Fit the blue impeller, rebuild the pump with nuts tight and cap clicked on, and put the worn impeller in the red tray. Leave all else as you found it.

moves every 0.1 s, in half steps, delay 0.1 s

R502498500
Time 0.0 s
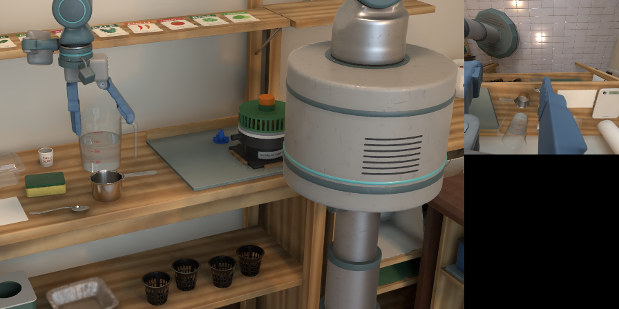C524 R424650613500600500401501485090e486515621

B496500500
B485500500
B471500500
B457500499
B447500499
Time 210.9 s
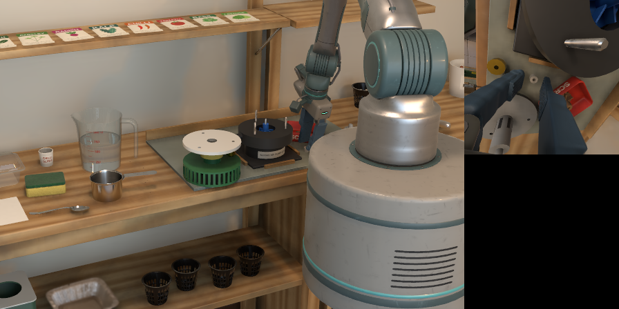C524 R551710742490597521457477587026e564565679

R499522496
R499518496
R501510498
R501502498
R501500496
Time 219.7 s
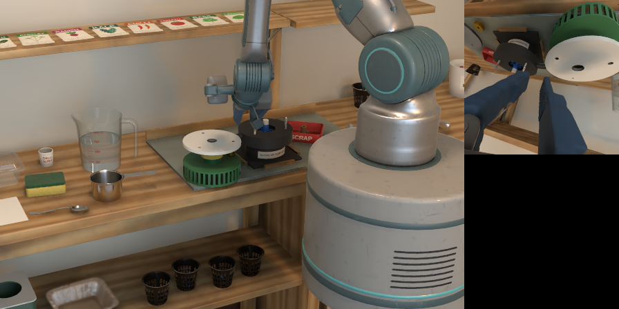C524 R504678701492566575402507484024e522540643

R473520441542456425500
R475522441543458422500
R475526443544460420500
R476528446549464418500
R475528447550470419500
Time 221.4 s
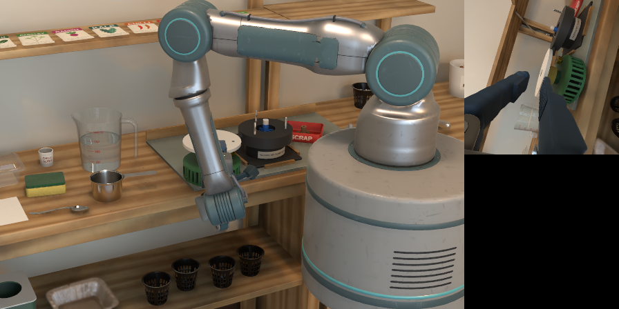C524 R492690676492501600501600499024e480597615

R501500503
R500504507
R501510514
R501514522499498502500
R501512526
R500508528
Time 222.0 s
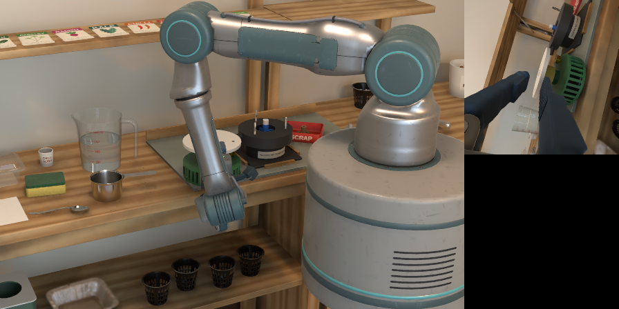C524 R491693679492501600500600499024e481599619

R499502532
R498498534
R499496530
R502496520
R502494508
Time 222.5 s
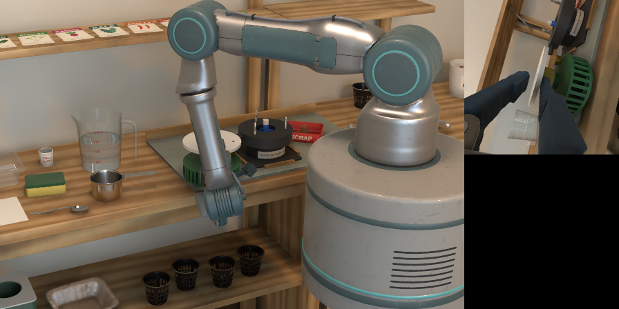C524 R491694687492501600500600499024e484600627

R502492501
hold
hold
R503498499500500500476
hold
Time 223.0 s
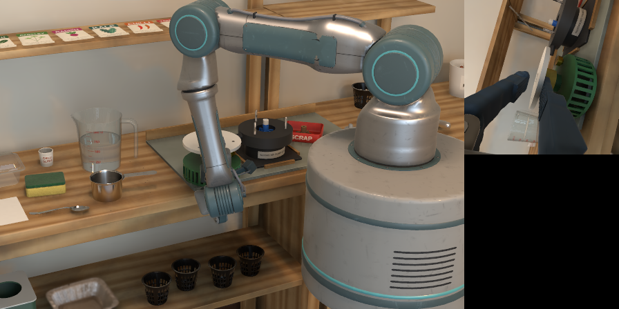C524 R490694689492502600500600498024e485599628

hold
hold
hold
hold
R501492498
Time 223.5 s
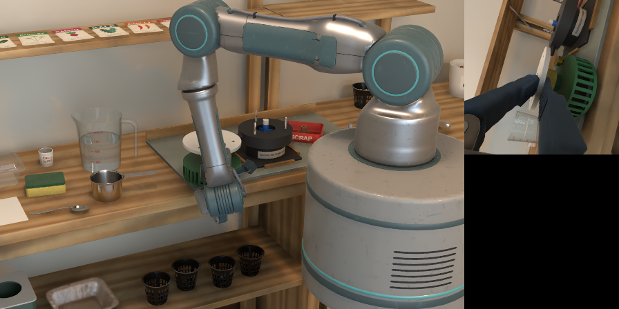C524 R491693689492501600500600499007e485599628

R501484498
R503468499
R504458500
R512462507
R520470517
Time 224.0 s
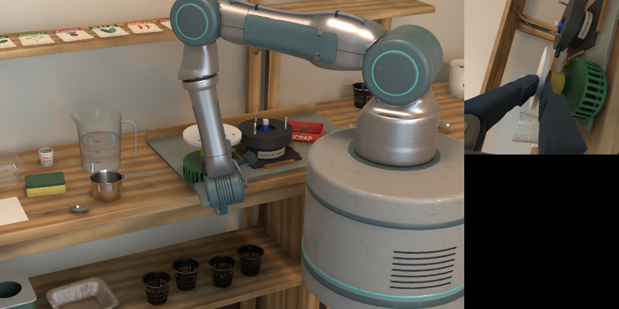C524 R491687689491502600500600498007e485594628

R540480535
R559482554
R572484566
R579482570
R581482571
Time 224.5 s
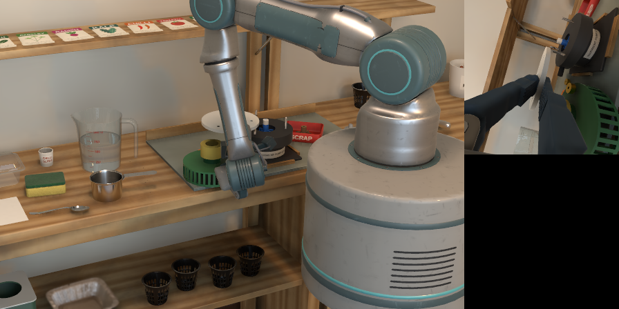C524 R504683702492502600500600498007e494589643

R579482570
R574488567
R566494561
R549508543
R532518524
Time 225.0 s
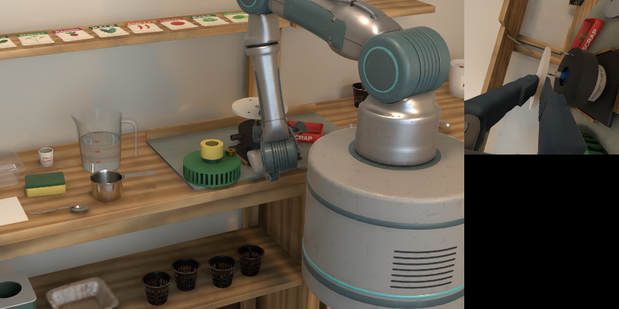C524 R523681719492502600500600498007e517587666

R514520508
R506512501
hold
hold
hold
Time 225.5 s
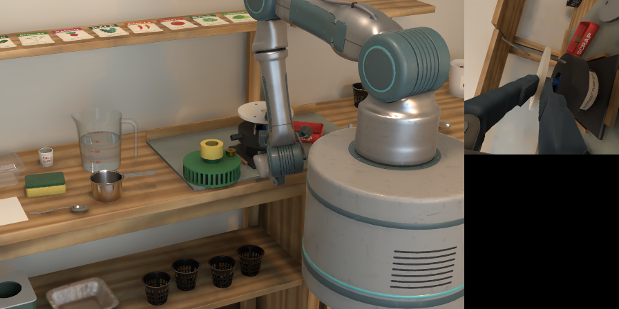C524 R526685722492502600500600498007e521591670

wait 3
R501498498503500499500
R503502499
R503504499
R503506499
R503506499
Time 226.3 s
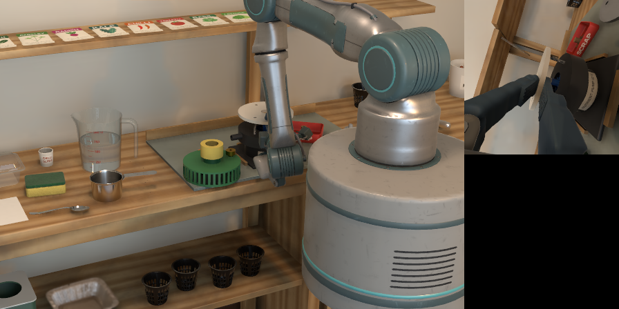C524 R526686722492501600500600499007e522592670

R503508499
R503508499
R501508498
R502506497
R502506497
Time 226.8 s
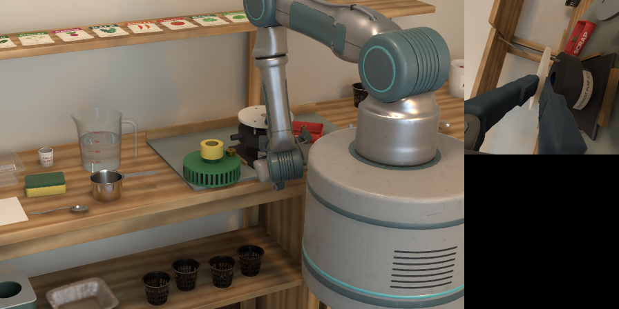C524 R526689722492501600500600499007e521595671

R503506499
R503508499
hold
R501500498
hold
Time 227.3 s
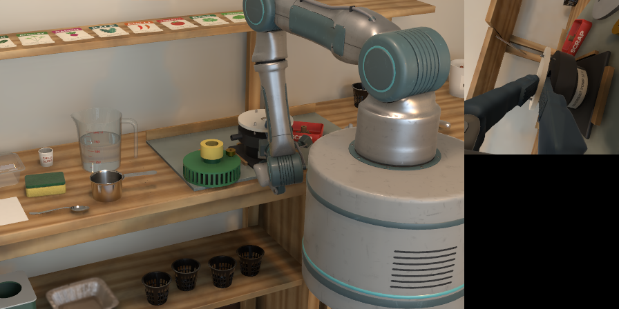C524 R526691722492501600500600499007e521598671

hold
R503498499496500500500
R503500499488500500500
R501500498484502500500
R501502498484502500524
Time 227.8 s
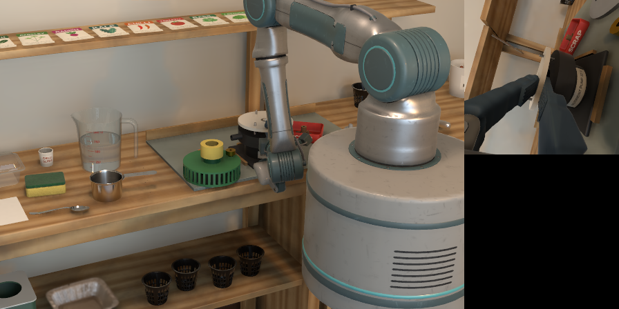C524 R526691722492507599501600493007e522595671

R501500498489500498500
R501500498
hold
hold
hold
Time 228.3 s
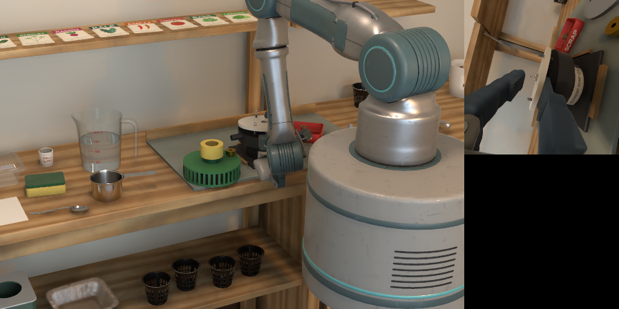C524 R526691722492513599501599487031e522590670

hold
R502500492488500500500
R502502485475500499500
R503502479464500498500
R504502477461500496500
R506504478460500498500
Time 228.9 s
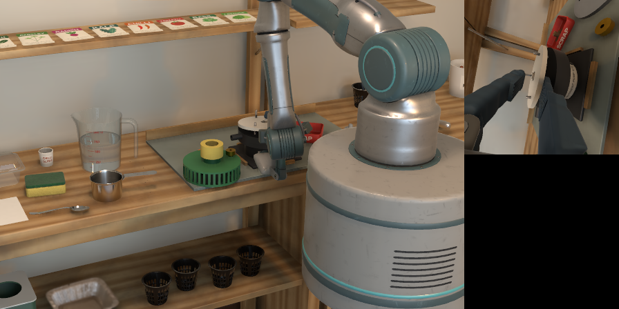C524 R526692719493532595503595469031e523580669

R504504481463500497500
R503506486470500497500
R504508488479500498500
R503506495488500501500
R502504496
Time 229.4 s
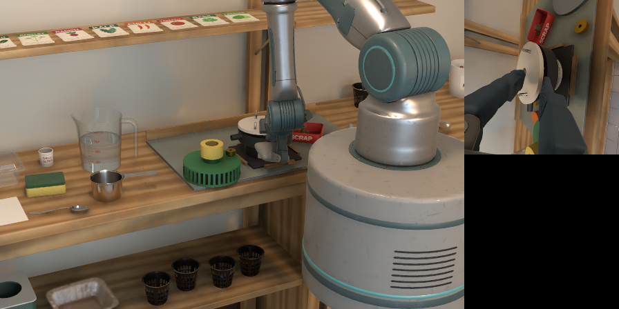C524 R526694716494556582505583444031e527564665

R502502492
R503502486500500500500
R504500475
R503496472
R503494481
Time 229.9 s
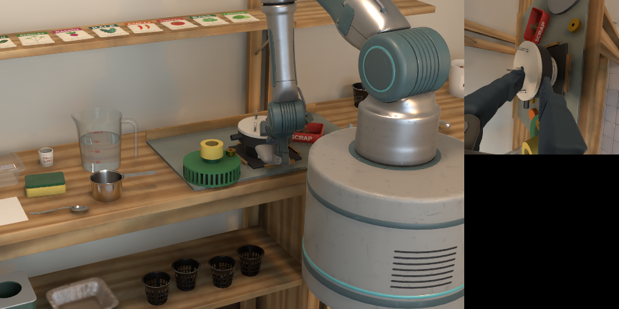C524 R526695712493557582504582443031e527564665

R504496493
hold
hold
R502496501495504506529
R504492504487510513500
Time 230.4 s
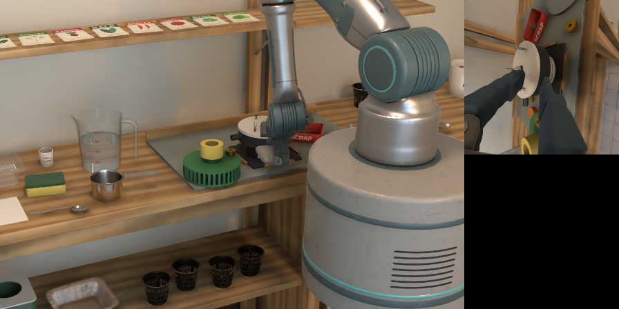C524 R527695711493557582504582443031e526564664

R506486512475520528500
R508482517465530539500
R508478518455536545500
R509474519451540544500
R508472522450542540500
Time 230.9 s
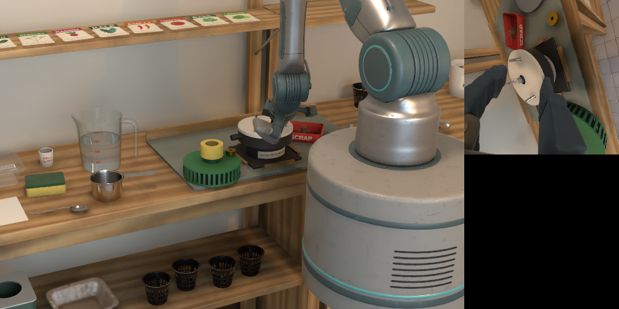C524 R528691715491576564466558426060e537550662

R507474520450542534500
R510472521453542525500
R510472520453540518500
R509474518456538510500
R509476516458536503500
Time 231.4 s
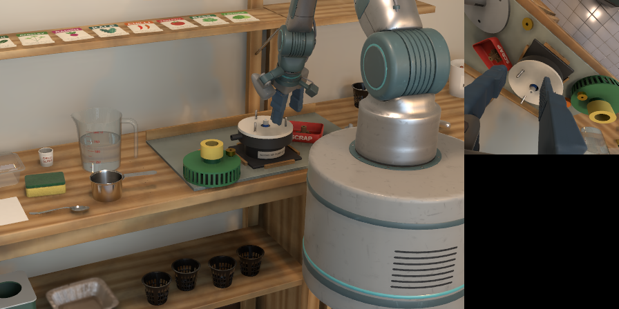C524 R530685721489594531428514432060e550539660

R511476515461534496500
R511476515463534491500
R509480511473526490500
R506488506482518491500
R503492499491508495500
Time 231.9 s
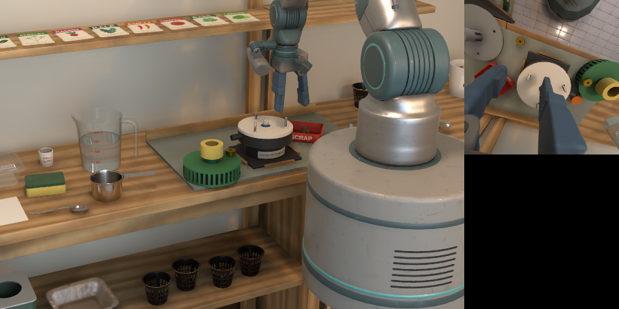C524 R532679725498600503411500454060e552542663

R504496497497502496500
hold
R501498498500500500500
hold
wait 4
R513502502
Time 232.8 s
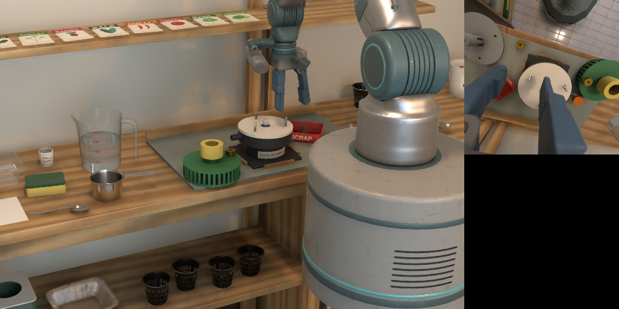C524 R533679725501600500410501456060e551544664

R528506507500500500487
R553514515
R575518524
R592524530
R599528534
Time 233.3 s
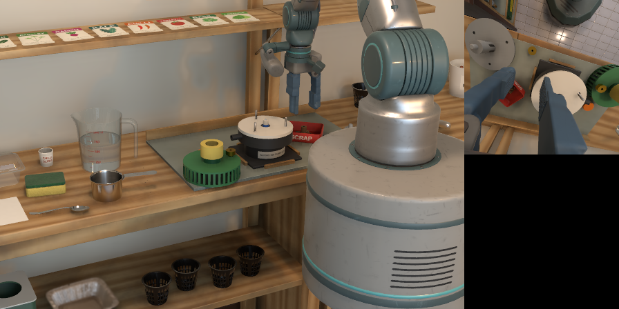C524 R545683729500600500410500456047e557546667

R601530535
R601528534
R594526531
R584522528
R560516518
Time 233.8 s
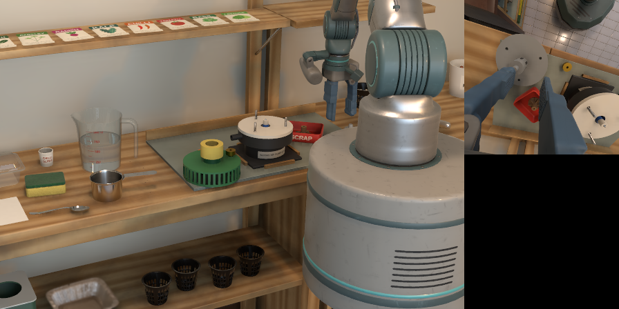C524 R571691738500600500410500456047e572554674

R537508511
R514502503500502500500
hold
hold
hold
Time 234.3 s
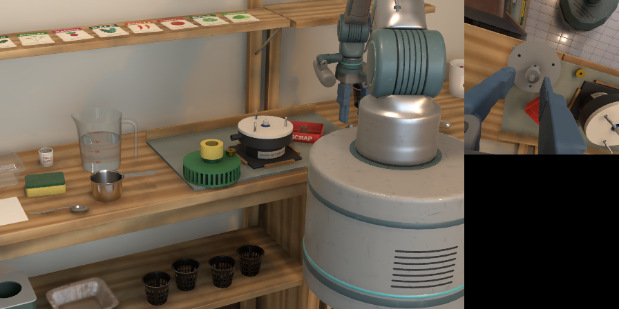C524 R578693741499600499410499457047e577558677

R501498498
R501498498
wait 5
R497496496
hold
hold
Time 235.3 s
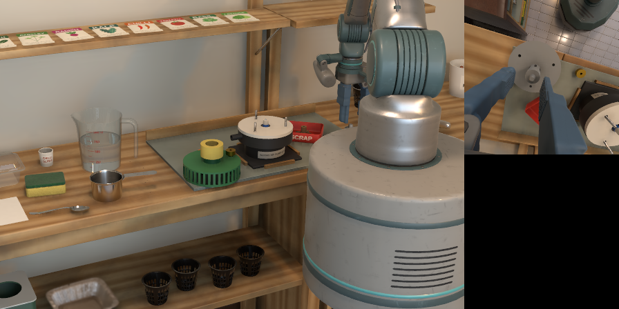C524 R578693741500600500410500457047e577558677

hold
R499508497
R497520496
R497538496501498498500
R495550497
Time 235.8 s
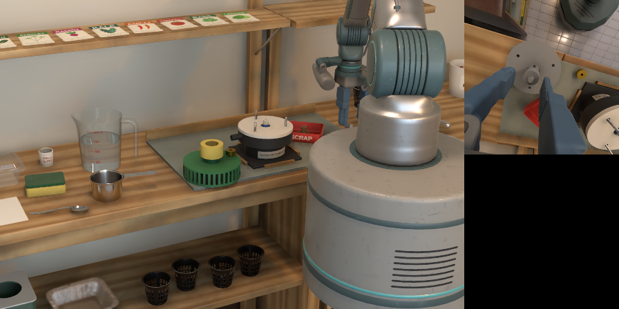C524 R577696741500600500410500457047e577559677

R495548496
R497536496502500501500
R499520497
R501510498
R504502500
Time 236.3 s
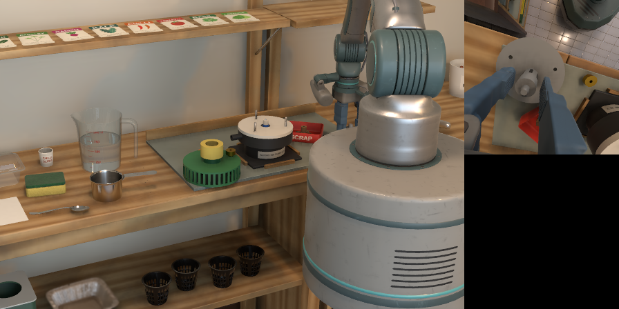C524 R577706740500600500410500456047e576567681

R506498501
R506498501
hold
R501498498
R500496500500500500473
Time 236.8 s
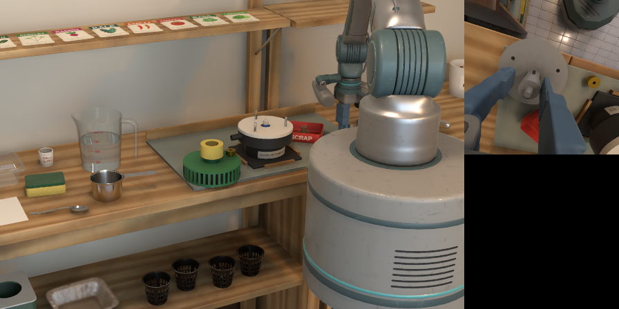C524 R578707741500600500410500456047e577567681

hold
hold
hold
hold
hold
R499486497
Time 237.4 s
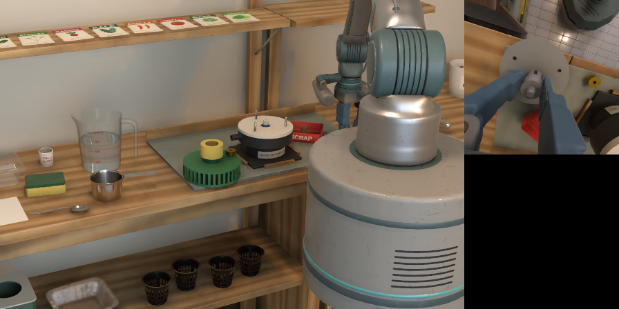C524 R578706741500600500410500456031e577568681

R499472497
R499446497
R497426496
R495430493
R489444486
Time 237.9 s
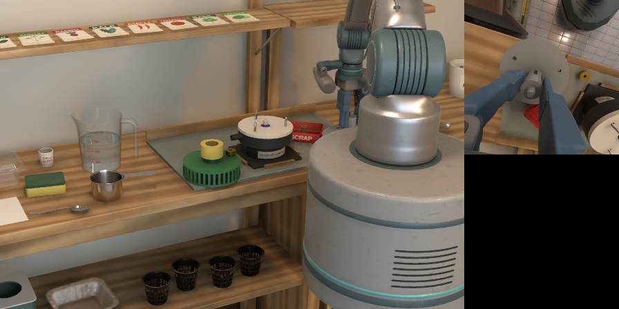C524 R578695741500600501410500456031e577560678

R478452473498502499500
R467450463500504500500
R452446457500504500500
R438446459500504500500
R420452469
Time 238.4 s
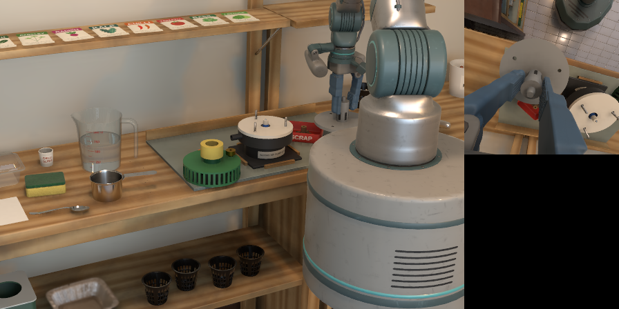C524 R569682733500600501409500458031e573547670

R403462481498502499500
R393472493497504501500
R393476498
R393478499
R393478499502502501500
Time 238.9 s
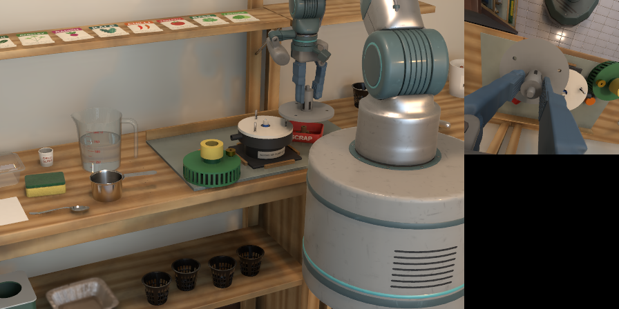C524 R543674730501600499408500460031e560542665

R400484498
R411492499
R437508499499502502500
R462518501
R485518500
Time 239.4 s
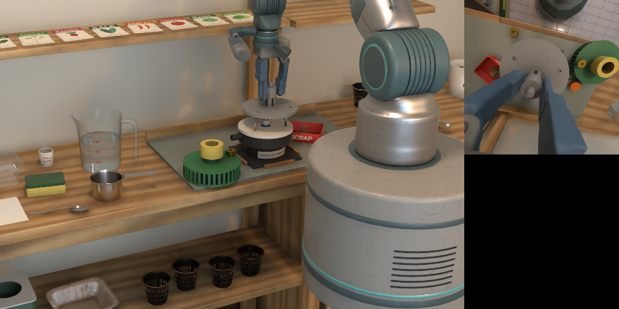C524 R521674731501600500407501462031e547545663

R496510498
R503502497502500501500
hold
hold
hold
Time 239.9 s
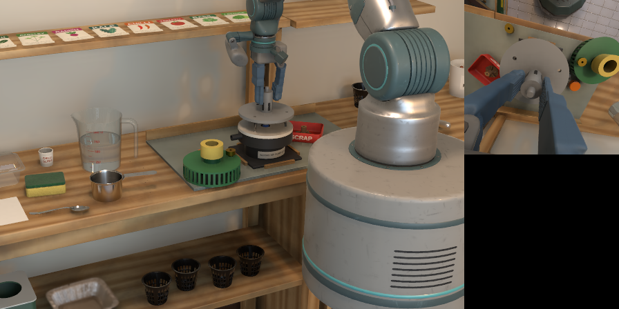C524 R520676731500600500407500462031e545548665

hold
hold
R505498498
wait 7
R501500498502500501500
R501504498
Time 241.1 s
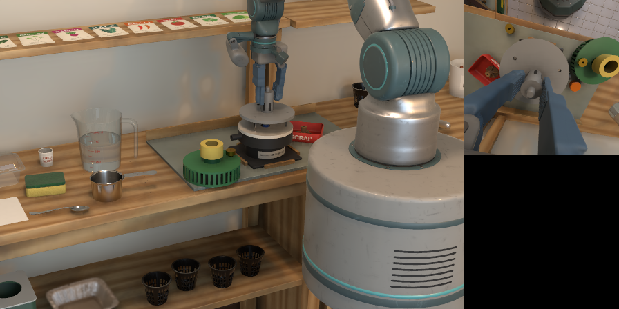C524 R520677731500600500407500462031e545548665

R502506496
R503506499
R503508499
R503508499
R502512496
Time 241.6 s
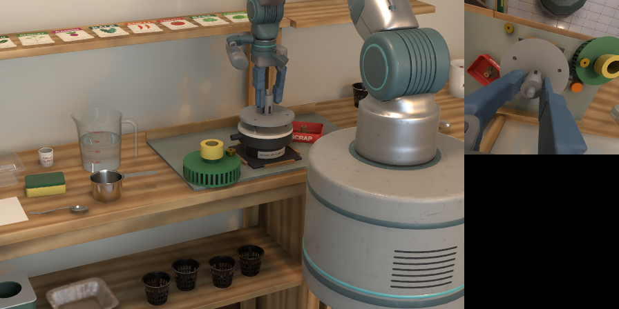C524 R520679731501600501407501462031e545549665

R501516498
R503496499499500502500
R503496499
hold
hold
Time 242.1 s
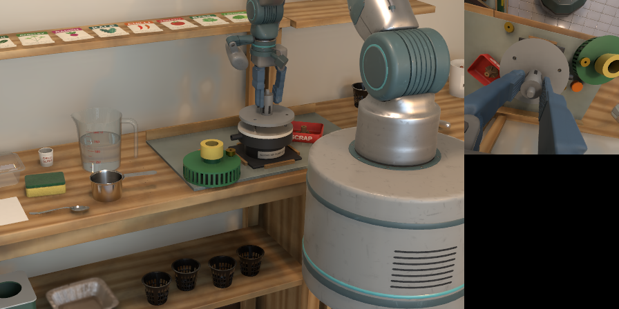C524 R520679731500600502407501463031e545549665

hold
hold
R502498496499500502500
R502498496498500504500
hold
R500500496
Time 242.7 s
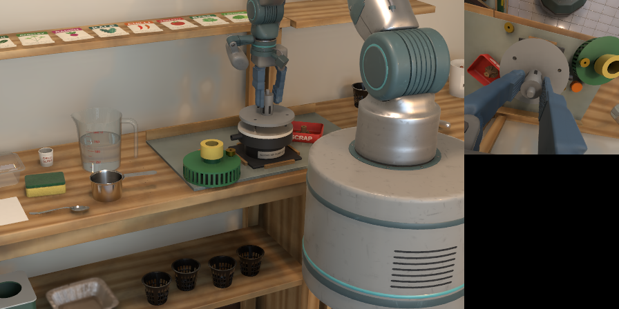C524 R520678731500600501408501462031e545548665

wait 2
R500500496
hold
R500504496
R502508496
R502512496
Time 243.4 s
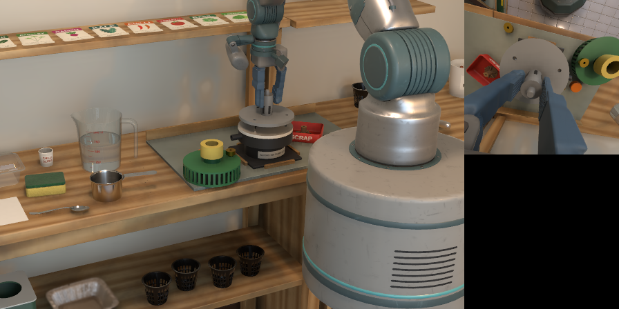C524 R520679731500600501407501462031e545548665

R502516496
R501496498499500502500
hold
hold
hold
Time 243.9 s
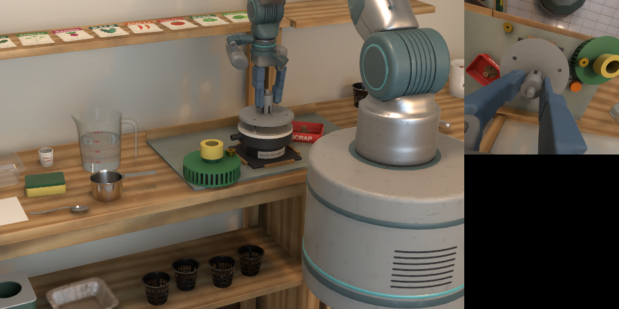C524 R520678731500600501407500462031e545549665

hold
hold
R502498496499500502500
hold
hold
R503500499
hold
R504500500
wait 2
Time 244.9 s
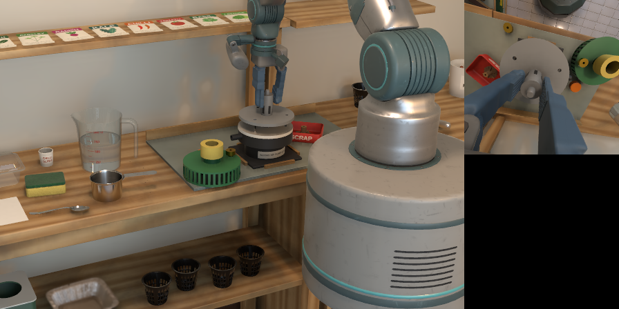C524 R520678731500600501407500462031e545548665

R503504499
R503508499
R503512499
R503498499500500500500
hold
hold
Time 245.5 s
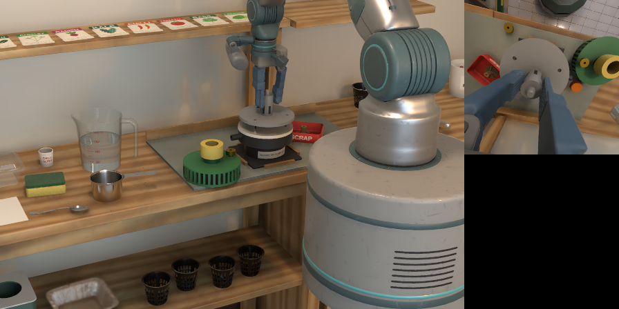C524 R520679731500600502407501462031e545549665

R502496496499500502500
hold
hold
hold
R501500498
R501500498499500502500
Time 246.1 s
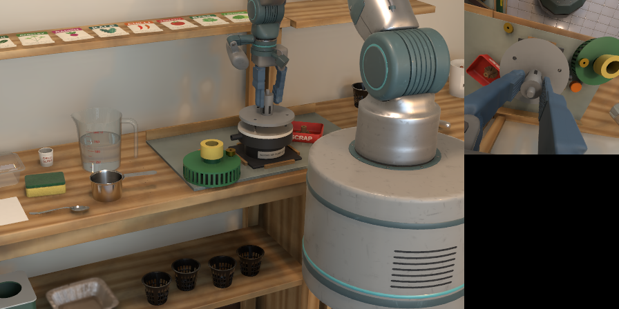C524 R520678731500600501407500462031e545548665

R501502498
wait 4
R503504499
hold
R503502497
R502502496
R500502496
hold
hold
